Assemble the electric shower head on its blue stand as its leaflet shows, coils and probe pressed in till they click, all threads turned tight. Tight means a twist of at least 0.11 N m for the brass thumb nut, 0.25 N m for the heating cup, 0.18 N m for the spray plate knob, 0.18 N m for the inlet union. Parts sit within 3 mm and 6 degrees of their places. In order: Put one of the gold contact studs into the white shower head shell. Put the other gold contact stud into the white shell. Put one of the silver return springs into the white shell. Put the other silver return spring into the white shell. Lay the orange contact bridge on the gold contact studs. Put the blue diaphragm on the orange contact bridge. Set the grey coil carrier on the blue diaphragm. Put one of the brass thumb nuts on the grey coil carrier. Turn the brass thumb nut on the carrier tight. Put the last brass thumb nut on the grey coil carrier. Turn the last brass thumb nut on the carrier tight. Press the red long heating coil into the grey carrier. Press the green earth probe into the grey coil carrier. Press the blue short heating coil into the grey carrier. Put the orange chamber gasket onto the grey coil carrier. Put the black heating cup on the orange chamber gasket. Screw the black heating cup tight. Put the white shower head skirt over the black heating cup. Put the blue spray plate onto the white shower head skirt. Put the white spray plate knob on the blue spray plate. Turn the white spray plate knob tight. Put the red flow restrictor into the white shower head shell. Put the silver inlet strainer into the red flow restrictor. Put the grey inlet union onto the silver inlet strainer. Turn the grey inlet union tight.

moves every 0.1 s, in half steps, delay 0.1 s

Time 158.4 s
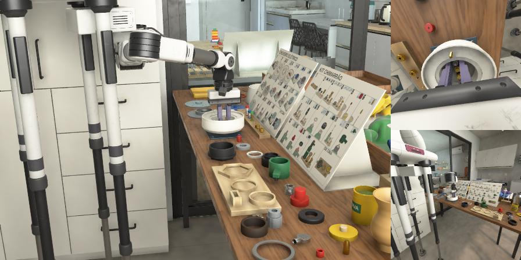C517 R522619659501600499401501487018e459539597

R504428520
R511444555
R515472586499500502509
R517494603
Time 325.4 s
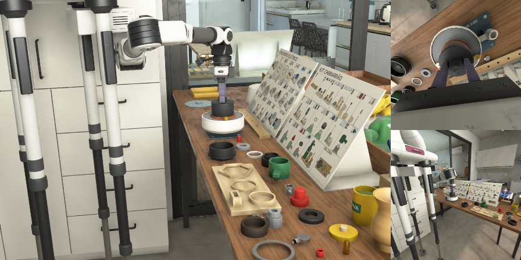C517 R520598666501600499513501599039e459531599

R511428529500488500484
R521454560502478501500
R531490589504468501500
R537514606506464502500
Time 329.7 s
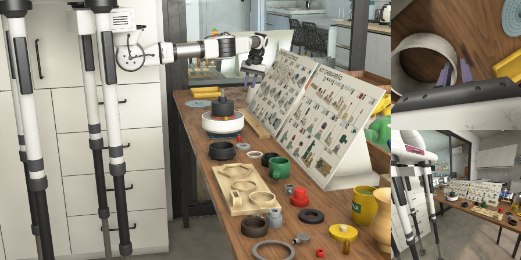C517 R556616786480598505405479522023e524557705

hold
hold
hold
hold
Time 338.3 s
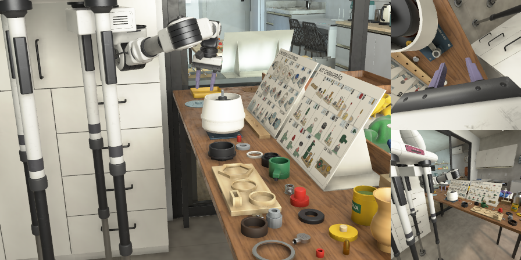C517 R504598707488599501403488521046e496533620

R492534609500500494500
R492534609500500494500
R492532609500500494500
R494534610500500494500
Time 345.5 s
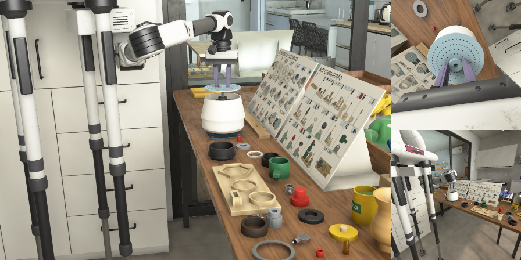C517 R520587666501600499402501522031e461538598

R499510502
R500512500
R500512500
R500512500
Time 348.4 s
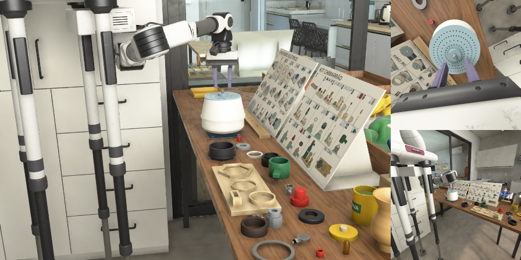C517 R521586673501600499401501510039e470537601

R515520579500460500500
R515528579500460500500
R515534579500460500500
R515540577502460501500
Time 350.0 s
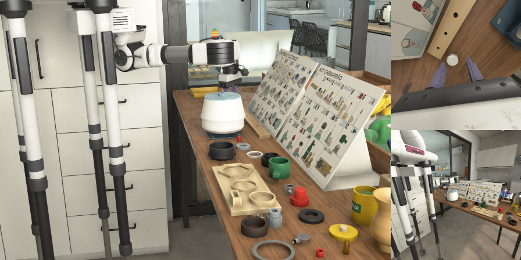C517 R533621734501600500444500417047e518555645

hold
R500502500501500498500
hold
hold
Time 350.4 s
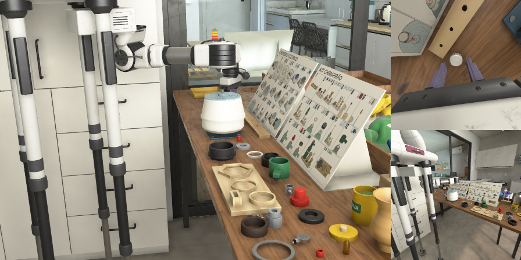C517 R533623735501600500446501416047e519556646

hold
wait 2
R500512500
R500526500
R500532500
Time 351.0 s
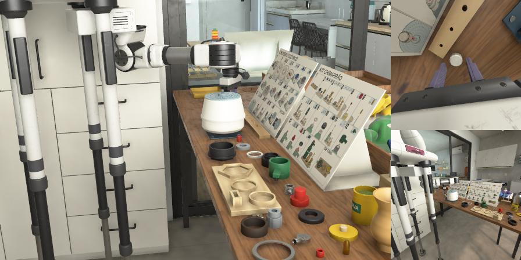C517 R533624735501600500446501416047e519557646

R500528500
R498520499
R500514500
R500508500
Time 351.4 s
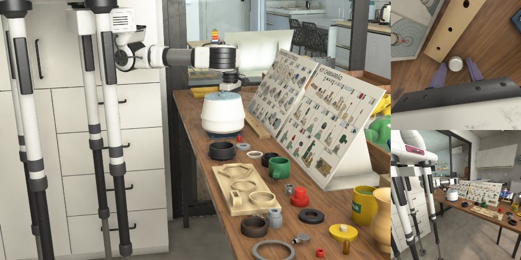C517 R533629735501600500446501416047e519559646

hold
R500500500
R500498500500500500475
hold
R500500500
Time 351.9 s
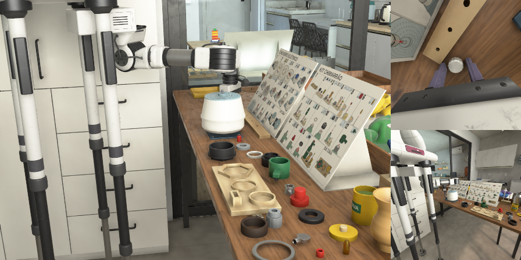C517 R533630735502600500446501416047e519559646

hold
hold
hold
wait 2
R500484500
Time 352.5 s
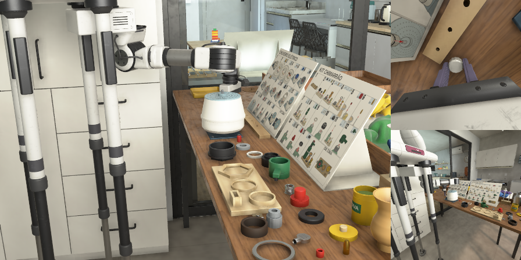C517 R533630735502600500446501416032e519559646

R499468496
R496446475500496500500
R491436452500494500500
R488432432500490500500
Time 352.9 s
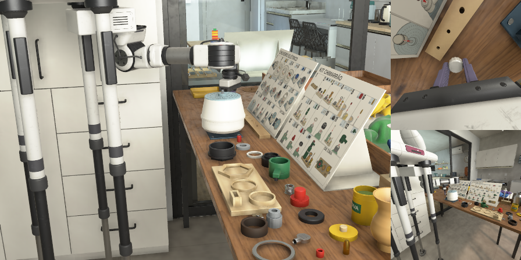C517 R532621730502600500448501415032e516554641

R485436421499488502500
R483436414499488502500e445472426
R483438414499488502500e440478424
R483438414500488500500e435476431
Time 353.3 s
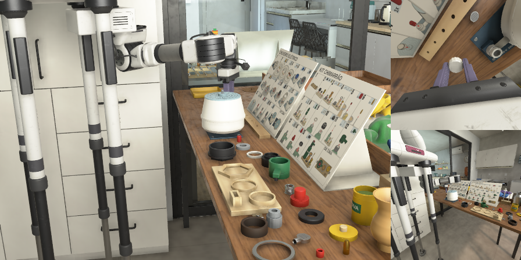C517 R529607713501600500455501411032e505548625

R483438414498486499500e431476431
R484438412497486501500e429480437
R484440412499488502500e425488440
R485446410499488502500
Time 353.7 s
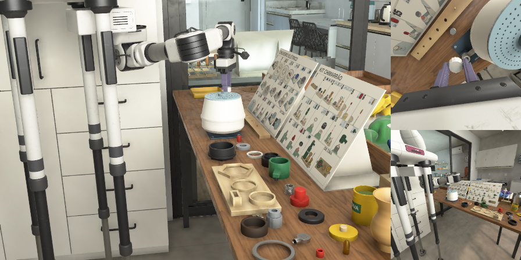C517 R525593693501600500465500407032e491544612

R482452407500486500500
R481460402497486501500
R482468400497486501500e406490455
R485482414499488502500e411478465
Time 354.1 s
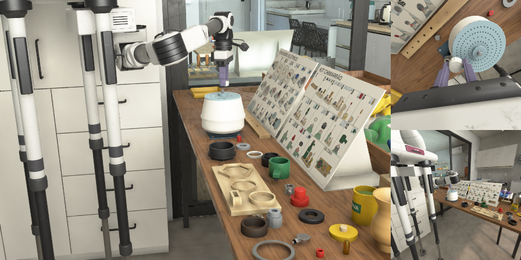C517 R521586674501600499474499403032e473543601

R488496432500490500500e428488475
R493506459
R496512482
R499510496
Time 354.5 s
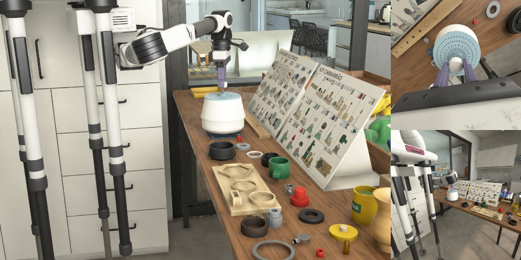C517 R520587666501600499477500403032e463543597

hold
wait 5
R500502500500498500500
R499506502
R499510502
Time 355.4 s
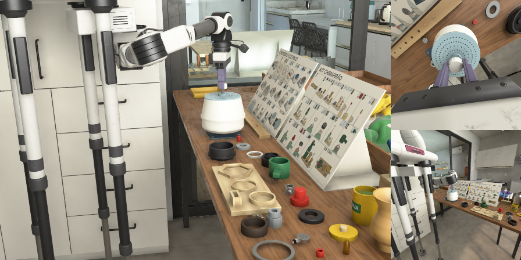C517 R520588666501600499478499402032e463543597

R499510502
R500510500
R500510500
R500512500
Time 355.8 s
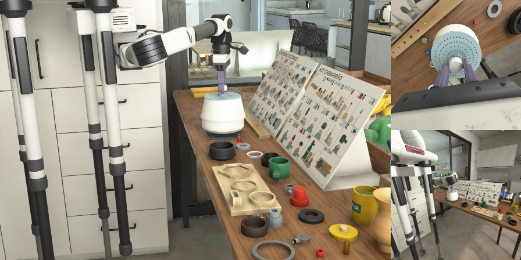C517 R520590666501600499478499402032e463544597

R500512500
R500508500
hold
hold
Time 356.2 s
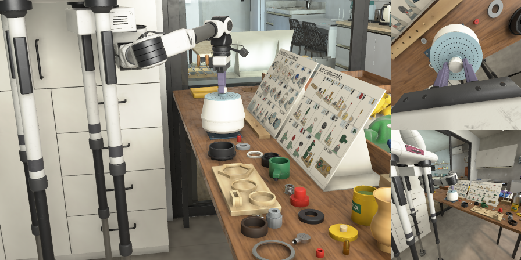C517 R520591666501600499478499402032e463545597

R499504502500522500500
R499504502500548500500
R500502500500580500500
R500502500502600501500
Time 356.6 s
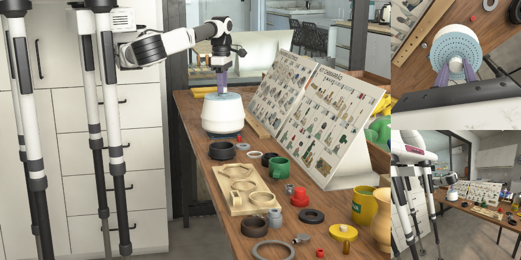C517 R520591666501600499442500418032e462542597

R498502499502612501500
R498502499500614500500e485452507
R498502499500616500500
R498502499500616500500
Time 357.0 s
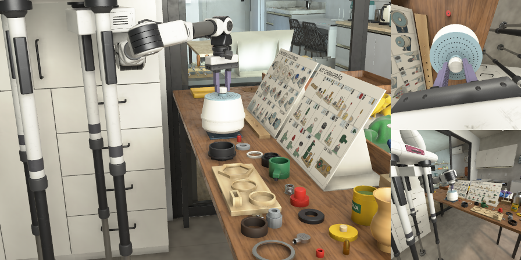C517 R520591666501600499403501474032e460533599

R498502499500616500500
R498502499502614501500e495490502
R498502499500614500500e498502499
R498502499500614500500e501514496
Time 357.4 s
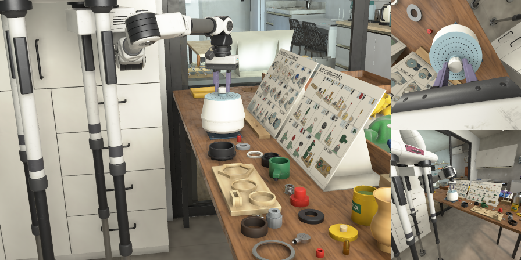C517 R520591667501600499414501552032e459529600

R498502499500616500500
R498502499500616500500e501504498
R498502499500614500500e498498499
R498502499500614500500e501504498
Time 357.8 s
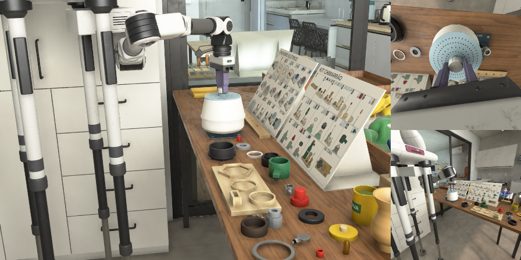C517 R520591666501600499478501598032e459529600

R498502499500614500500e500500500
R498502499502614501500e501508498
R497502501502614501500e500504500
R497502501500616500500e497494501
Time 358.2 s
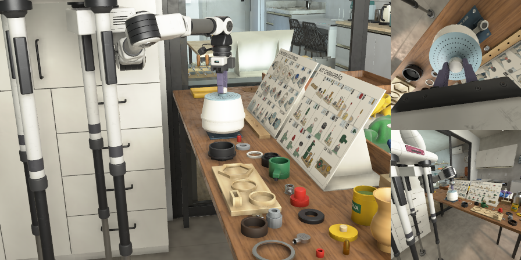C517 R520591666501600499555500584032e459529600

R497502501502616501500e499506497
R497502501502614501500e498500499
R497502501502614501500e501512496
R497502501502610501500
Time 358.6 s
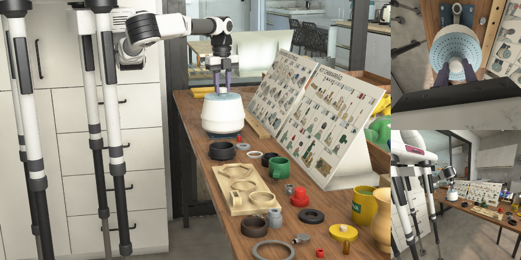C517 R520591666501600499598499519032e459529600

R497500501502592501500
R497500501500568500510e494478506
R498500499500538500505
hold
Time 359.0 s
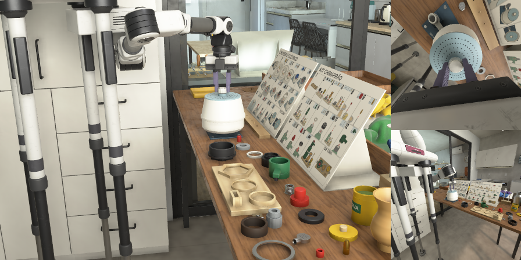C517 R520591666501600499595499469032e458526601

hold
hold
hold
hold
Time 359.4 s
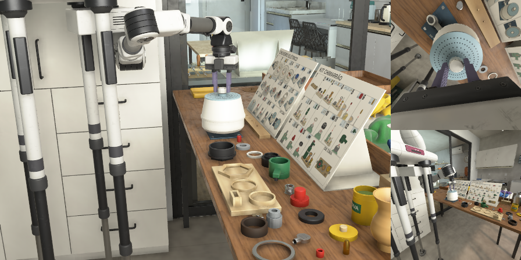C517 R520591666501600499595499468037e458526601

hold
R502500501500476500500
R502500501500450500500
R502502501500418500500
R500502500500398500500
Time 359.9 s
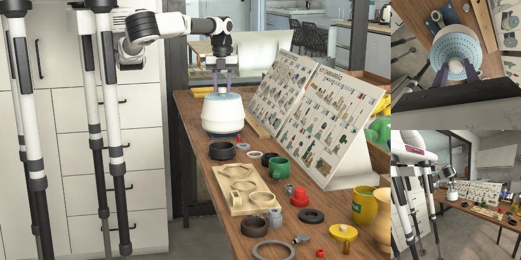C517 R520591666501600499600499499037e459529600

R500500500500386500500
R500500500500384500500e512548489
R502500501500384500500
R500500500500384500500
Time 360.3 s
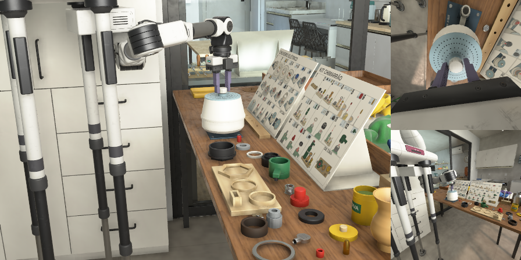C517 R520591666501600500570500572037e461539598

R500500500498382499500
R500500500498382499500
R500500500500384500500e512546496
R500500500500384500500e505524498
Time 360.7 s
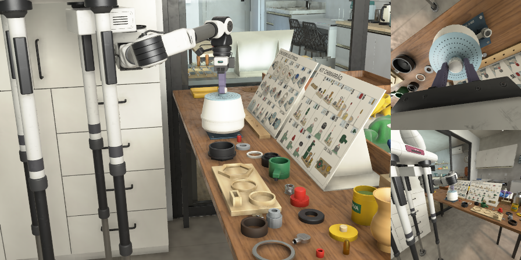C517 R520591666501600499495501600037e463547597

R500502500500384500500e500500500
R500500500500382500500
R500500500500382500500e497490501
R500500500500384500500
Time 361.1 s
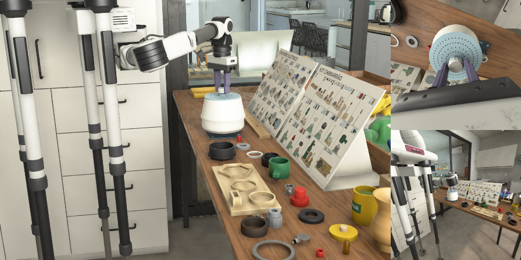C517 R520591666501600499423501564037e464547597

R500500500500384500500
R500500500500384500500e500500500
R500502500500384500500e497490501
R500500500500384500500e498496499
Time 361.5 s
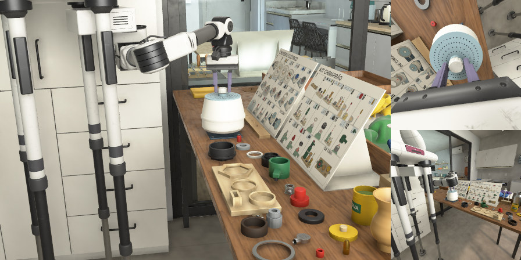C517 R520591666501600499401501488037e463547597

R500500500500382500500e501496503
R500500500500382500500
R500500500500384500500e501508498
R500500500500384500500e496494499
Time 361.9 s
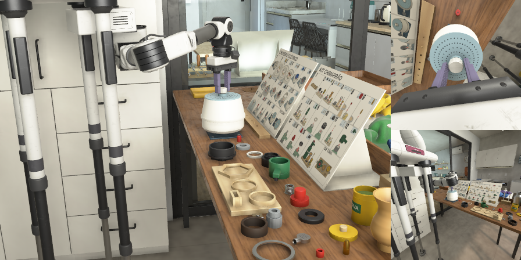C517 R520591666501600499441500419037e464548597

R500500500500384500500
R500500500500382500500e498494499
R502500501500382500500e498492499
R500500500498388499500
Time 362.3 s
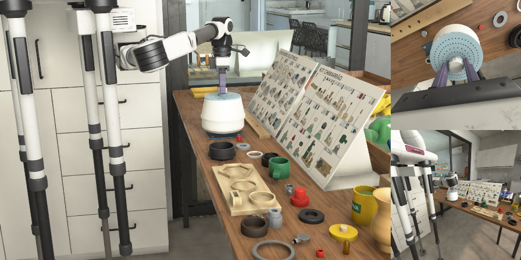C517 R520591666500600499529499404037e463547597

R500500500500406500500
R500500500500428500500
R500500500500460500500
hold
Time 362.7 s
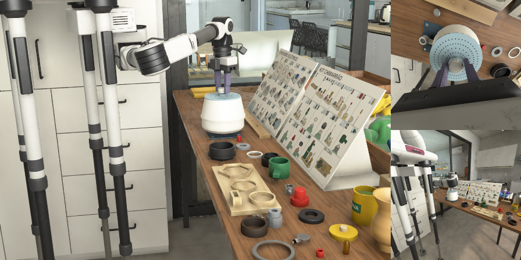C517 R520591666501600499565499424037e465551597

hold
R500500500500500500485
hold
hold
hold
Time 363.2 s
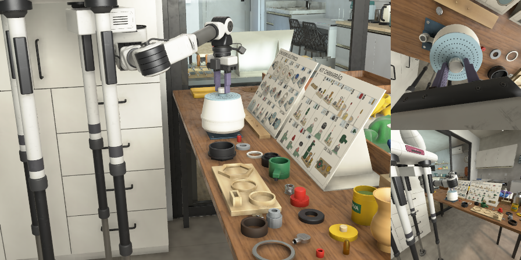C517 R520591666501600499566499425033e465551597

hold
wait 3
R500500500500524500500
R500500500500550500500
R500500500500582500500
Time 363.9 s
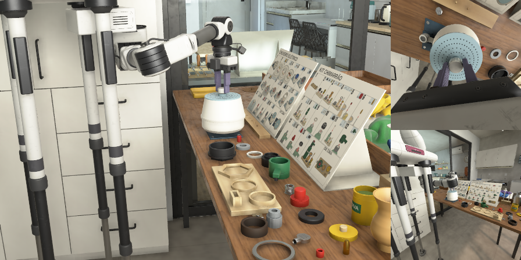C517 R520591666501600499558499419032e464549597

R500500500500602500500
R500500500500614500500e487458502
R500500500500616500500
R500500500500616500500
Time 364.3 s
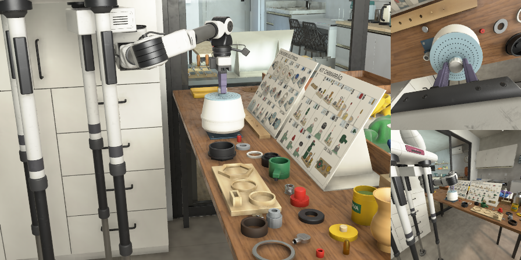C517 R520591666501600499491499400032e462542597

R500500500500616500500
R500500500500618500500
R500500500500618500500e486452510
R500500500500616500500
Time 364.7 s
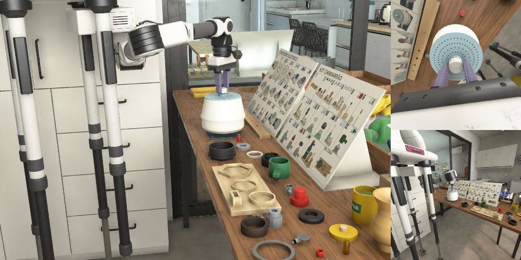C517 R520591666501600499421500439032e460533599

R500500500500616500500e492474506
R500500500500618500500e497492501
R500500500500618500500e501504498
R500500500500616500500e500502500
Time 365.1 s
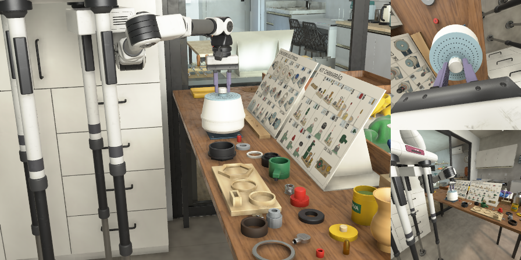C517 R520591666500600499401501516032e459530600

R500500500500616500500e497494501
R500500500500616500500e500500500
R500500500500618500500
R502500501500618500500e501504498
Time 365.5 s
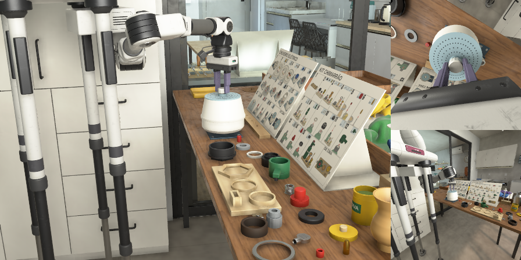C517 R520592666500600499444501583032e459529600

R502500501500618500500e500500500
R502500501500616500500e502514494
R501500498500616500500e498498499
R501500498500616500500e497502497
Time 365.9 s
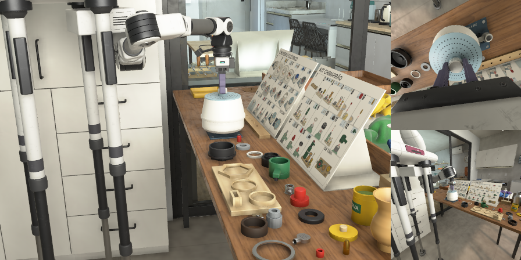C517 R520592666500600499523501597032e459530600

R501500498500618500500e497496501
R501500498500618500500e501506498
R501500498500618500500e500502500
R501500498500616500500
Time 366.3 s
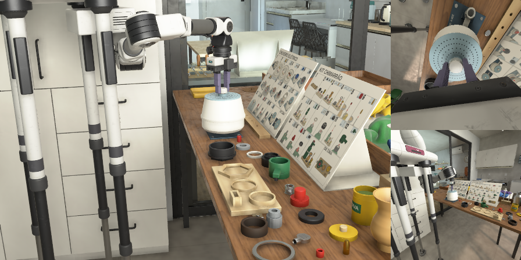C517 R520592667500600499587500550032e459530600

R501500498500612500500e497482508
R501500498500594500500e500500500
R501500498500570500510
R501500498500540500505
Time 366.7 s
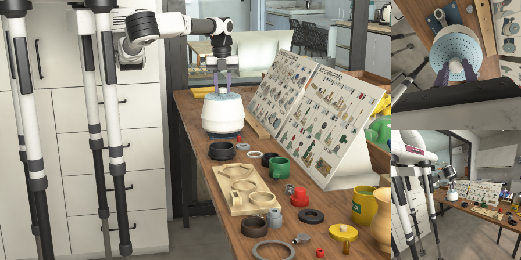C517 R520592667501600500598499480032e458528600

hold
hold
hold
hold
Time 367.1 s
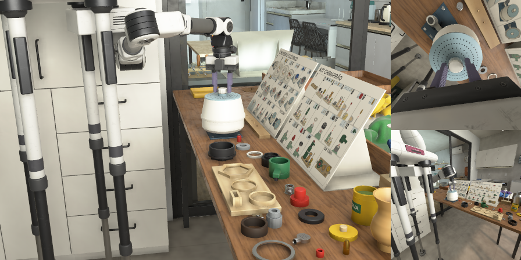C517 R520592666501600500595499469038e458527600

hold
hold
R500500500500476500500e504516495
R500500500500448500500
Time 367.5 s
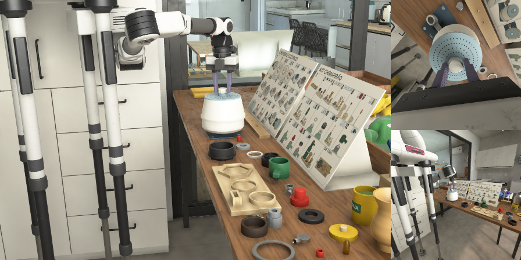C517 R520592666501600499597499474037e458528600

R500500500500418500500
R500500500498398499500
R499500502498386499500
R499500502500384500500e512548489
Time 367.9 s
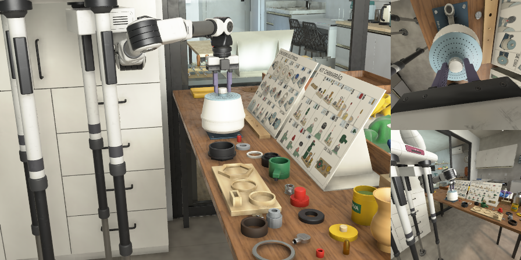C517 R520592666501600499592500539037e460535598

R500502500500384500500
R500502500500384500500
R500500500500382500500
R500500500500382500500
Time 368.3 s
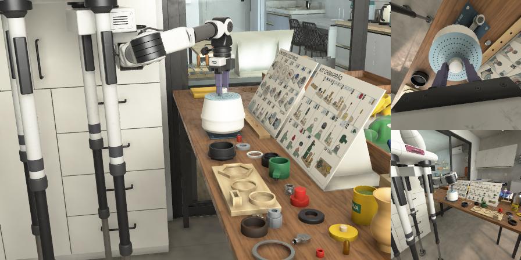C517 R520592666501600499534500594037e463544597

R500500500500384500500
R500500500500384500500e502502501
R500500500500384500500
R500500500500384500500e501506498
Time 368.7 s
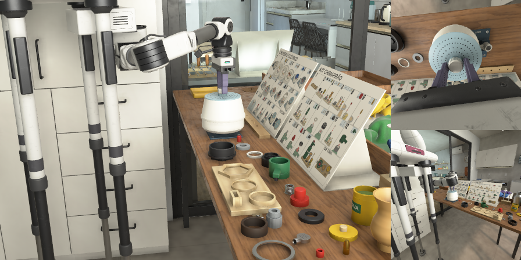C517 R520592666500600499455501589037e463547597

R502500501501384498500e498500499
R500500500500382500500
R500500500500382500500e504506501
R500500500500384500500e498496499
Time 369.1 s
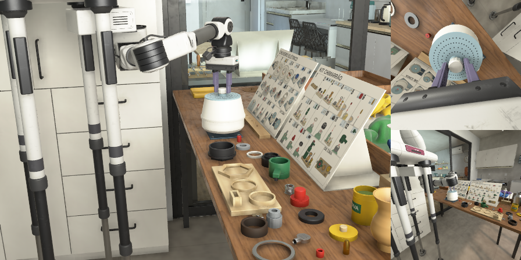C517 R520592666500600499404501527037e464549597

R500500500500384500500
R498500499500384500500e499494502
R500500500500382500500e497490501
R500500500500384500500
